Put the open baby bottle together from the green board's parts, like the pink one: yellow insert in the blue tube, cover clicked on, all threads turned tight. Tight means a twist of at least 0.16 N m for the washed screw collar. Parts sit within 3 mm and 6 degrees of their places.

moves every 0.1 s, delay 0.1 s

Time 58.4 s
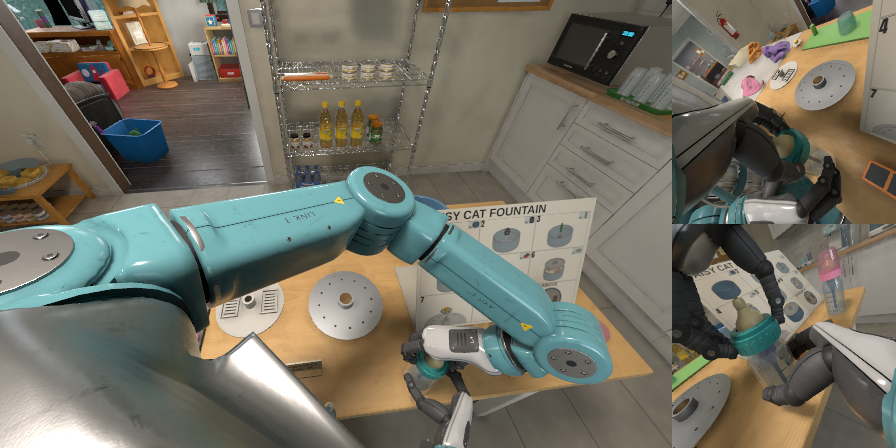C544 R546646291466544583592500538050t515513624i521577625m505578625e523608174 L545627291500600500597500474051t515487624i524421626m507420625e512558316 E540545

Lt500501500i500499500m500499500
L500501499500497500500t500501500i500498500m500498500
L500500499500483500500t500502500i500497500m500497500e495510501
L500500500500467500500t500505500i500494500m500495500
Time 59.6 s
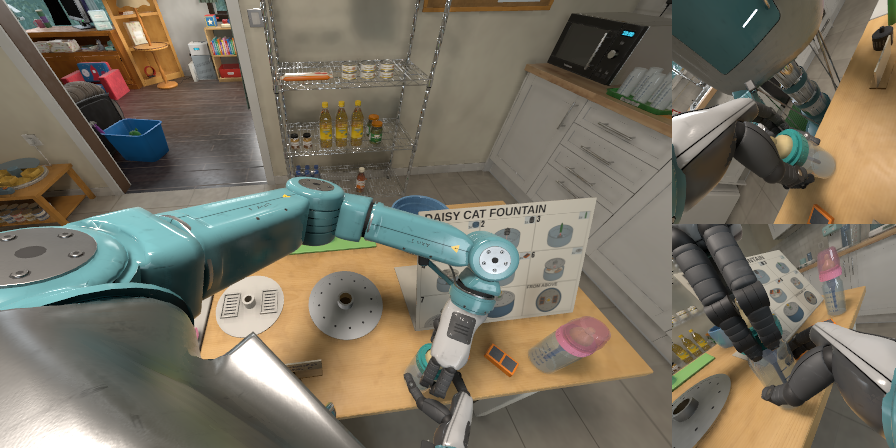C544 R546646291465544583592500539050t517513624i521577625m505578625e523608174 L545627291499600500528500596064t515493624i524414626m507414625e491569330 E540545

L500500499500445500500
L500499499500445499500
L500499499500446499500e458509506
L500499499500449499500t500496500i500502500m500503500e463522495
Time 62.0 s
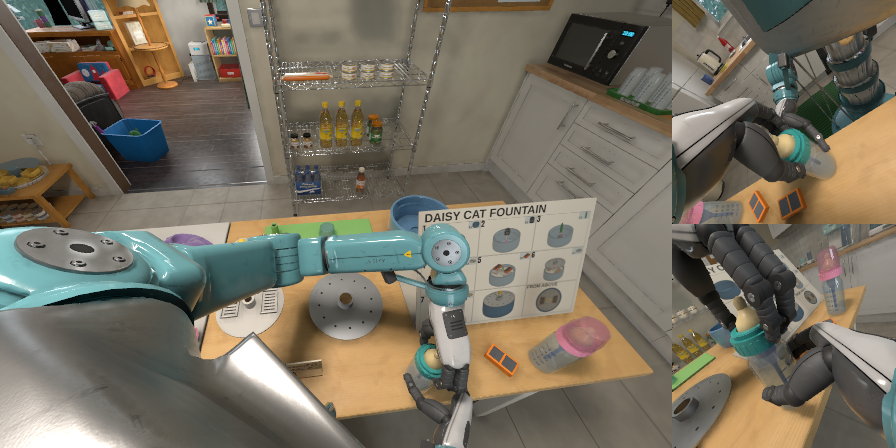C544 R546646291465544583592500538050t516512624i521577625m505578625e523608174 L545626291500600500488500599051t515487624i524421625m507421625e475591322 E540545

L499500499500556500500t500483498i500508499e546462506
L500500500500555500500e545454506
L500500501500555500500e544452500
L499500501500555500500e539460491
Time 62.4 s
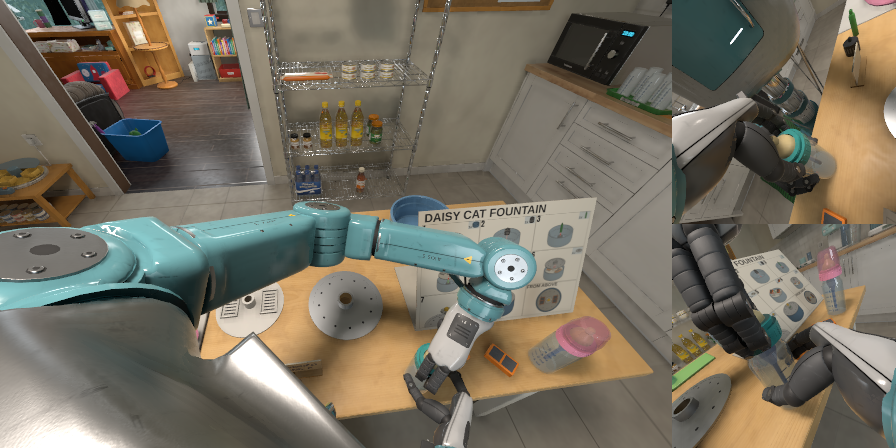C544 R546646291465544583592500538050t515512624i521577625m505578625e523608174 L545626291500600500565500576051t515487624i524421625m507422625e494576323 E540545

L499500502500555500500
L500500501499555500500
L500500501499549500500
L500500501500541500500
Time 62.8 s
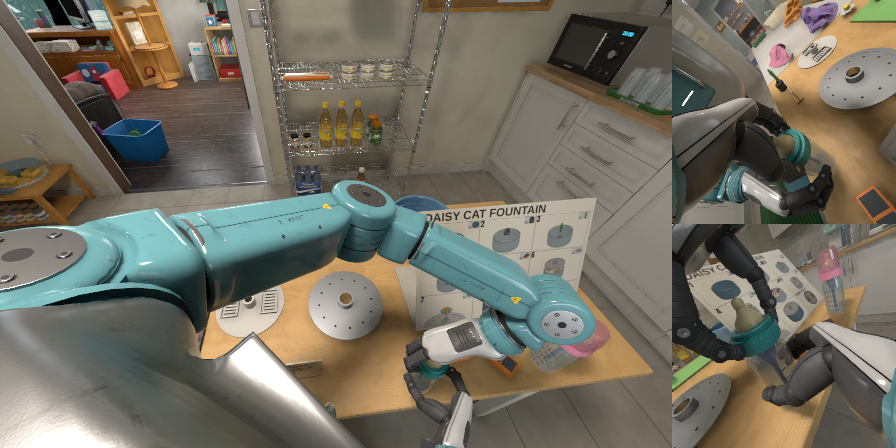C544 R546646291465544583592500538050t515512624i521577625m505578625e523608174 L545627291499600499600501506051t515488624i524421625m507422625e508564318 E540545

L500500500500526500500
Lt500485499i499506500m500507499
L500500500500503500500t500494500i500502500m500503500
L500500500500503499500t500501500i500499500m500499500
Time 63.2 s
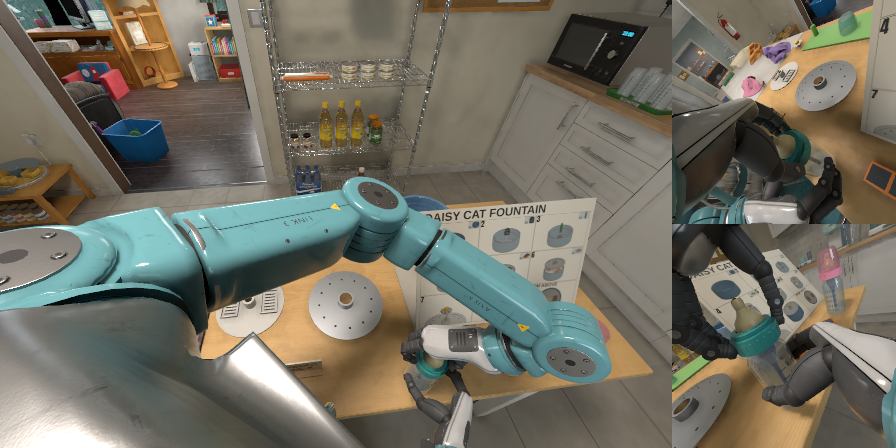C544 R546646291465544583592500539050t516512624i521577625m505578625e523608174 L545627292499600499597501475051t515488624i524421625m507422625e511562316 E540545

hold
L500500500500500500500t500501500i500498500m500498500
L500500500500487500500t500502500i500498500m500498500
L500500499500471500500t500504500i500495500m500495500
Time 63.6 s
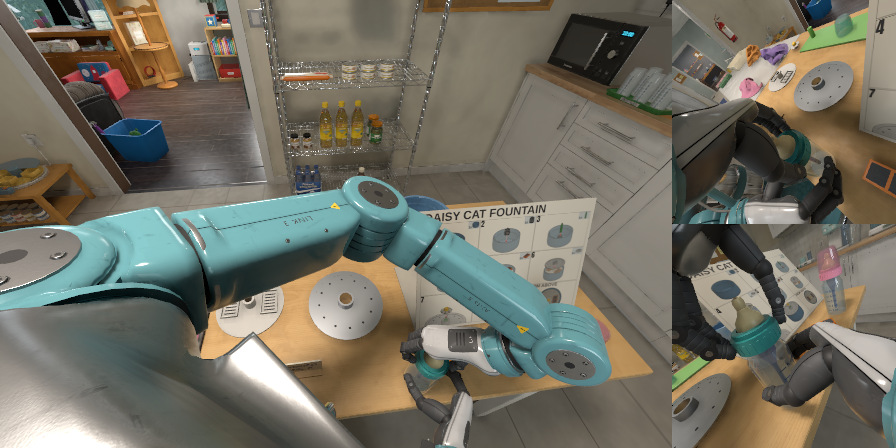C544 R546646291465544583592501539050t516512624i521577625m505578625e523608174 L545627291499600499597500474055t515490624i524419625m507420626e511561316 E540545

L500500500500457500500t500505500i500495500m500494500
L500500500500449500500t500502500e485505514
L500501499500446500500
L500500499500445500500t500499500
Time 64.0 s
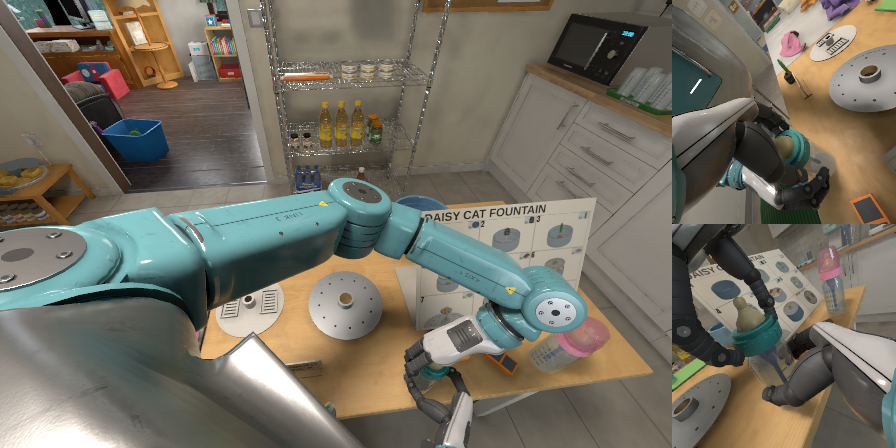C544 R546646291465544583592501539050t516512624i521577625m505578625e523608174 L545627291500600500592500539065t515494625i524415625m507414626e507564320 E540545

L500500500500445500500
L500500500500445500500
L500500499500444500500
L500500499499444500500
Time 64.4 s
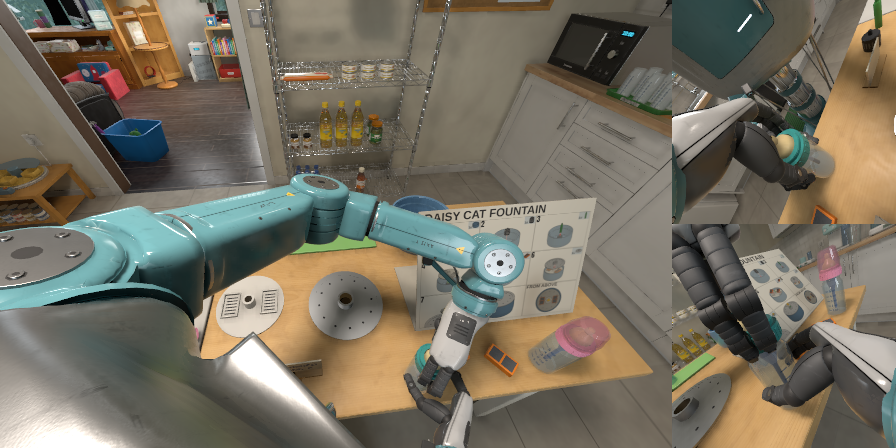C544 R546646291465544583592501539050t516512624i521577625m505578625e523608174 L545627291499600501534499594064t515493625i524414625m507414626e493568329 E540545

L500500500499445499500
L500500500500445499500
L500500499500445500500e457507509
L500499498500446499500t500499500i500502500m500502500e460523497
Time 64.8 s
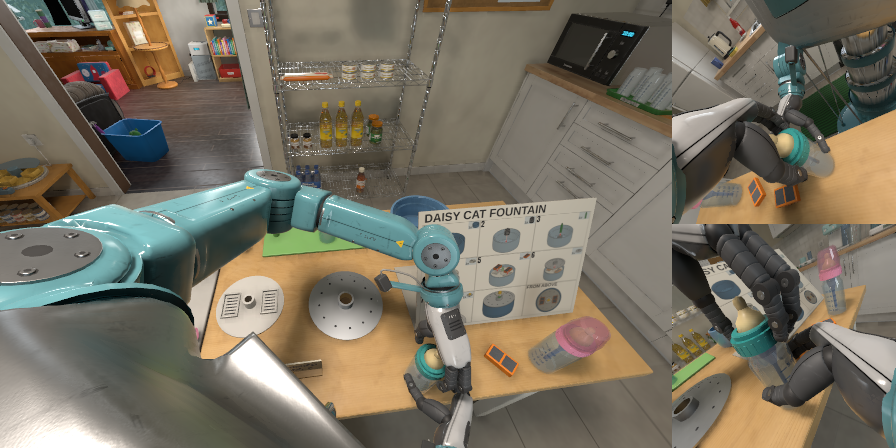C544 R546646291465544583592501539050t516512624i521577625m505578625e523608174 L545627291499600501454499589064t515493625i524414625m507414626e473570337 E540545

L501499498500457499500t500495500i500505500m500505500e469531488
L502499498500472498500e479544473
L502499499500480499500i500505500m500505500e484559455
L500500500500481500500t500501500i500505500m500505500e489561442
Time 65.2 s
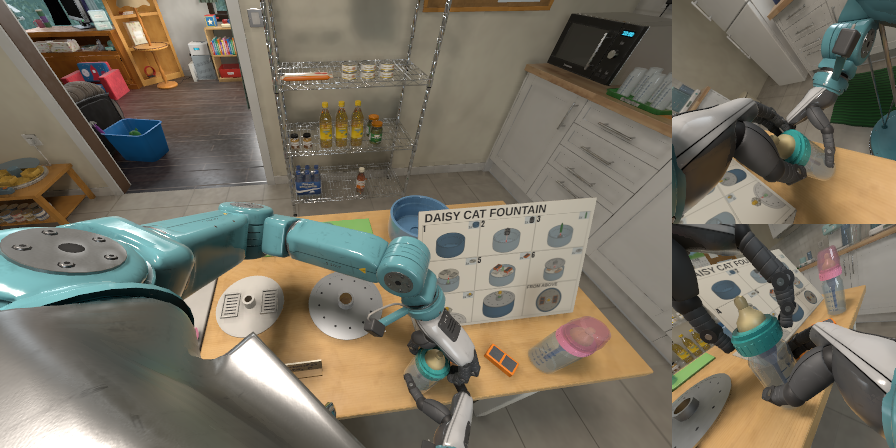C544 R546646291465544583592501539050t516512624i521577625m505578625e523608174 L546626290500600499414500551057t515490625i524419625m507418626e460583332 E540545

L499501502501485500500i500505500m500505500e494542453
Li500505500m500502500
Lt501499500i499500500
L500501500t501491500i499502500m500503499
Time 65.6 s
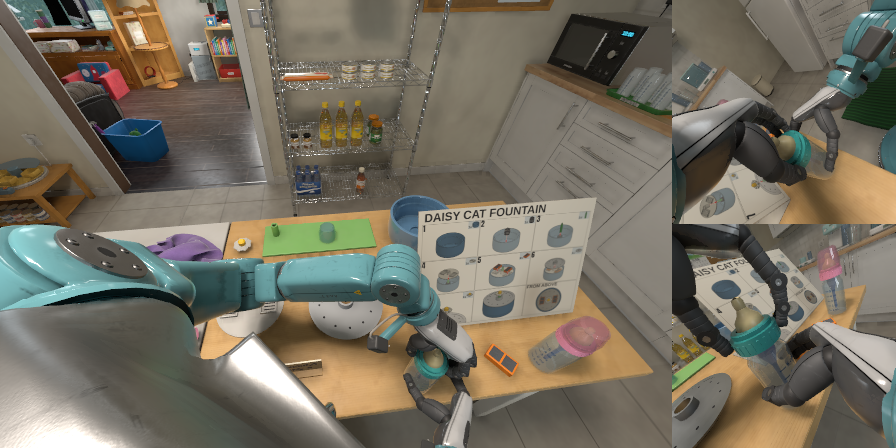C544 R546646291465544583592501539050t516512624i521577625m505578625e523608174 L546626291500600499407500536054t515492624i525423625m507421626e457600315 E540545

Lt501485499i499505499m499506498
Lt501483498i499508499m499508498
hold
L499500500500509500500t501483498i499509499m500509498e504502497
L499500500500524500500t501484498e510499501
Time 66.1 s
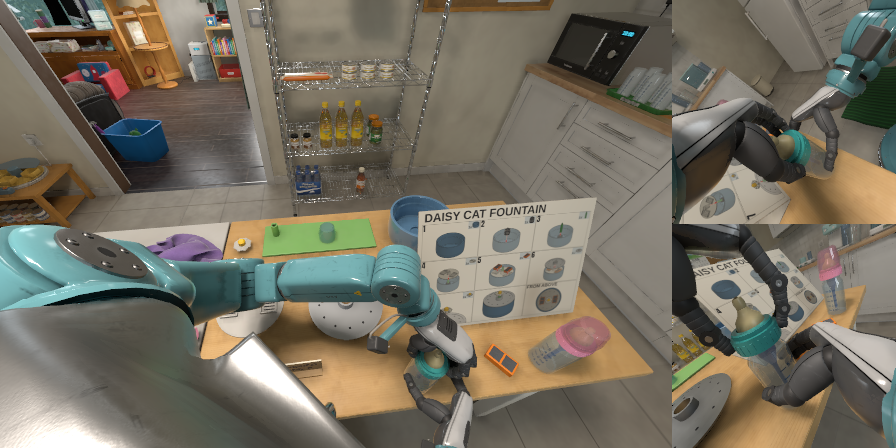C544 R546646291465544583592501539050t516512624i521577625m505578625e523608174 L546627291500600500407500536051t515488624i524423625m506422625e457600315 E540545

L500501500500539501500i499510499
L500501500500549500500
L499500500499554500500
L499500500499556500500
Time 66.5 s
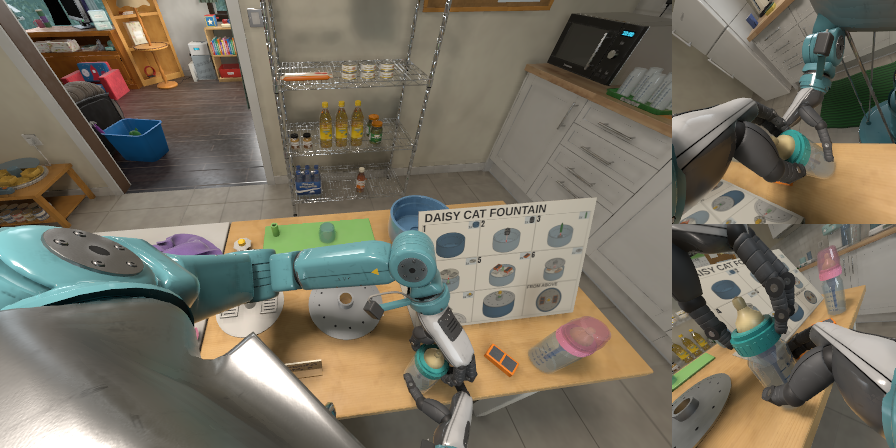C544 R546646291465544583592500539050t516512624i521577625m505578625e523608174 L545627291500600500437500578051t515488624i524423625m506422625e465597318 E540545

L500500500500556500500
L500500500500556500500e547473504
L499500500500556500500e547463507
L500500500500555500500e546454507
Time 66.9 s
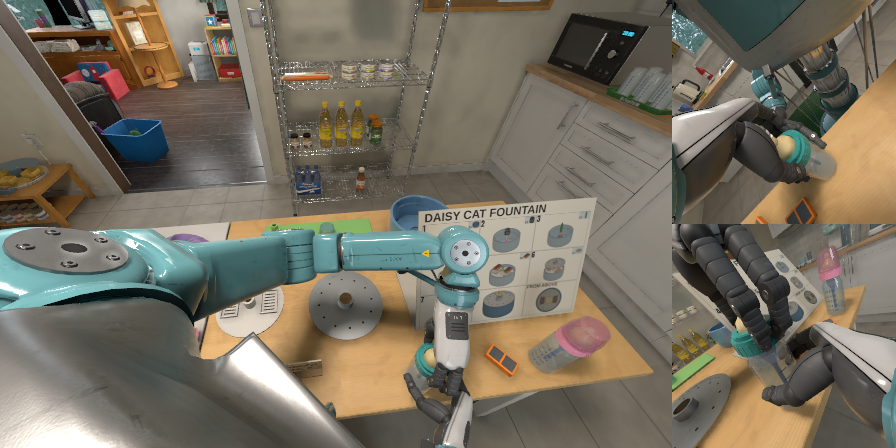C544 R546646291465544583592500538050t516512624i521577625m505578625e523608174 L545627291500600499515501599051t515489624i524423625m506422625e483587322 E540545

L500500501500555500500e545452501
L500500501500555500500t499483498e542452494
L500500501500555500500e537459488
L500501502500555500500
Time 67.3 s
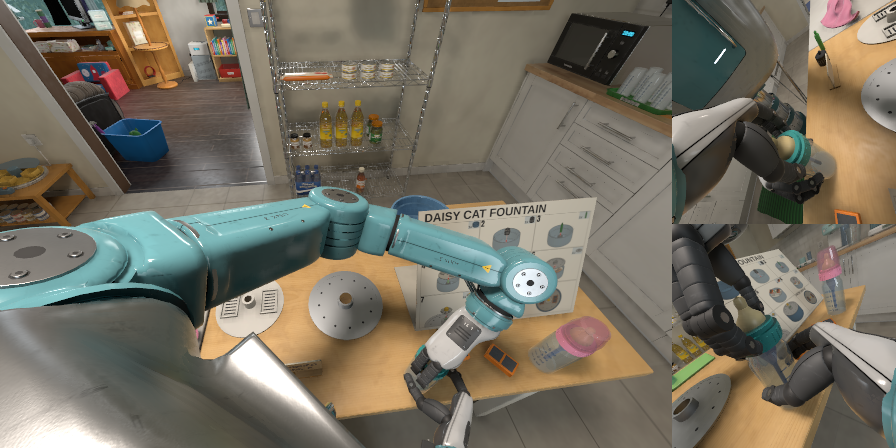C544 R546646291465544583592500538050t516512624i521577625m505578625e523608174 L545627291499600500582501557051t515489624i524424625m506423625e502567322 E540545

L500501501500551500500
L500500500500544500500e508500490
L500500500500529500500e501507494
L500500500499512500500i499508499
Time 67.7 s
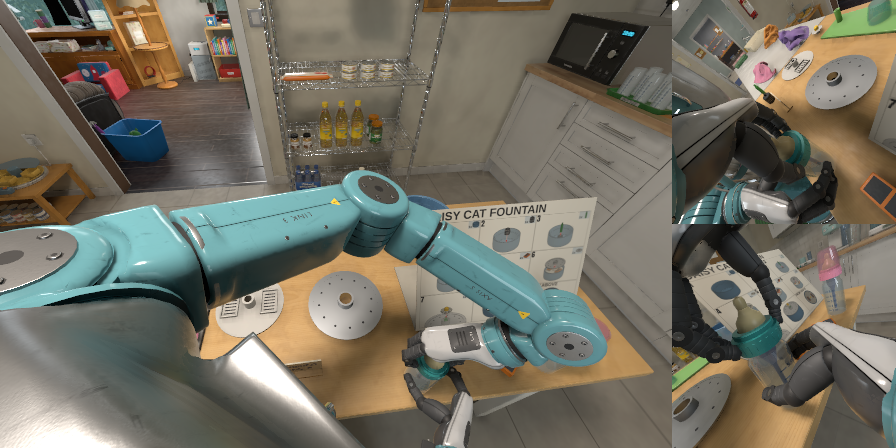C544 R546646291465544583592500539050t516512624i521577625m505578625e523608174 L545627292499600500599501486051t514489624i524424625m506423625e511560317 E540545

L500500500500504499500t500492500i500504500m500504500
L500500499500503499500t500501500i500499500m500499500
hold
L500500500500501500500t500501500i500498500m500498500
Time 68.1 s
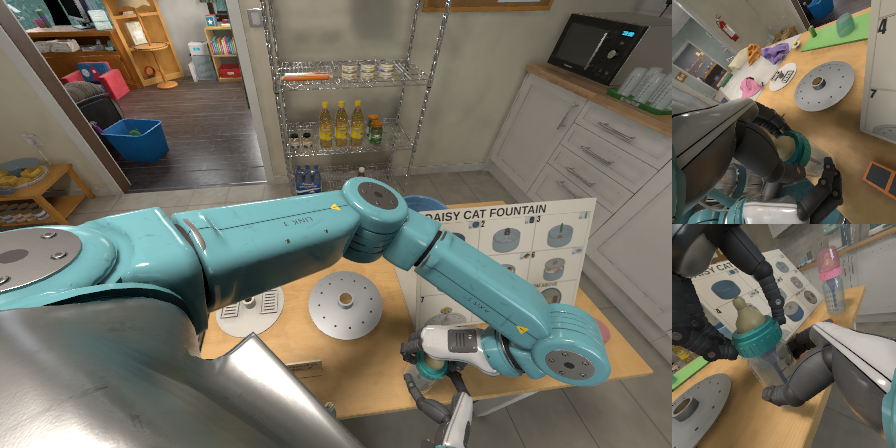C544 R546646291465544583592500539050t516512624i521577625m505578625e523608174 L545627291499600500596501473052t514490624i524423626m506422626e511562316 E540545

L500501500500493500500t500502500i500498500m500498500
L500501500500482500500t500503500i500497500m500497500
L500500500500468500500t500505500i500492500m500493500
L500500500500454500500t500502500e489501512
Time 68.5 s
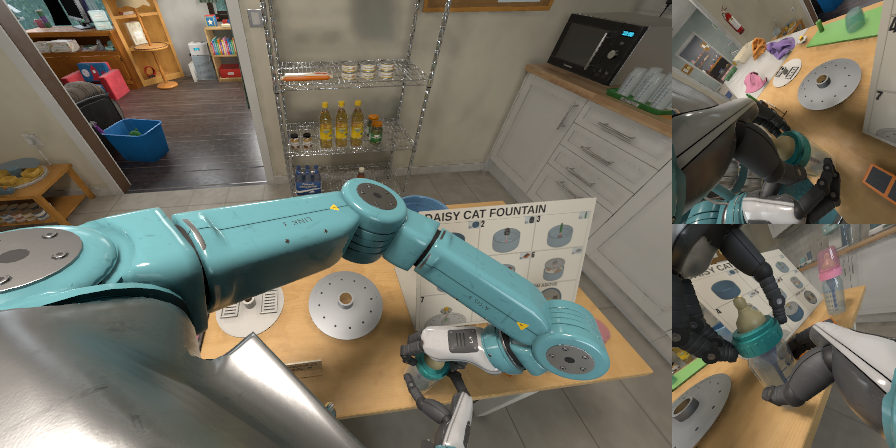C544 R546646291465544583592500539050t516512624i521577625m505578625e523608174 L545627291499600500599501484057t514492624i524420626m506420625e511563316 E540545

L500500500500447500500t500499500e486492519
L500500500500445500500t501498500
L500500499500445500500
L500500499500445500500
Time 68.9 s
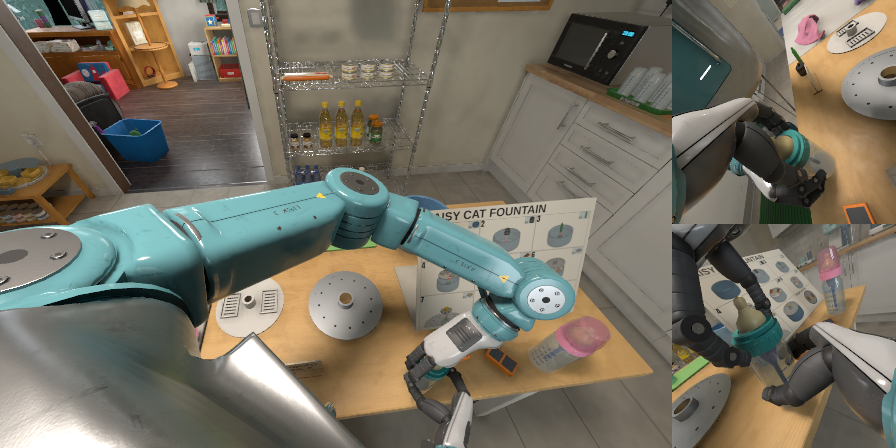C544 R546646291465544583592501539050t516512624i521577625m505578625e523608174 L545627291500600500584500554065t515494624i524414626m506414625e504562323 E540545

L500500500500444500500
L500500500500444500500e452510523
L500500500500445499500
L500500500500445499500
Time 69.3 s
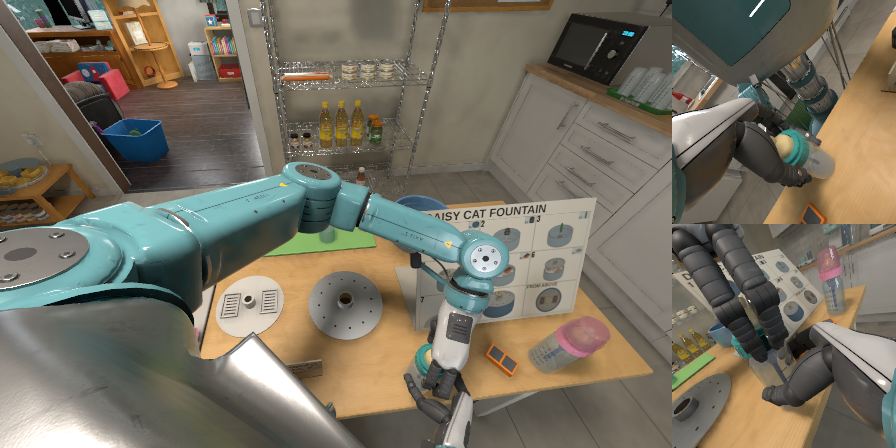C544 R546646291465544583592501539050t516512624i521577625m505578625e523608174 L545627291499600501517499599064t515493624i524413626m506414625e487566334 E540545

L500500500500446499500
L500500499499448499500e461507507
L500499498499457499500t500495500i500504500m500505500e468517500
L500499499499472499500
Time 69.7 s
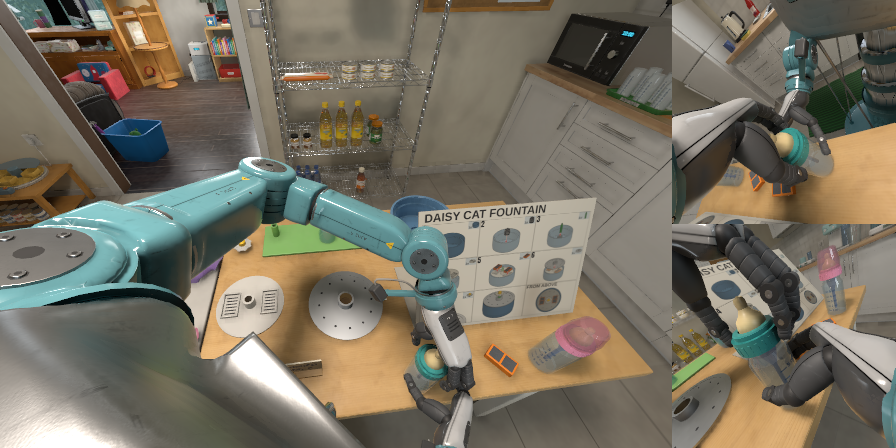C544 R546646291465544583592501539050t516512624i521577625m505578625e523608174 L545628291499600501441499581064t515493624i524413626m506414625e469567339 E540545

L501499500500483499500t500495500i500504500m500505500
L502499497500488499500t500496500i500504500m500505500e490523489
L501500498500489500500t500496500i500505500m500505500e485546474
L499501501500492500500t500501500i500505500m500505500e488538477
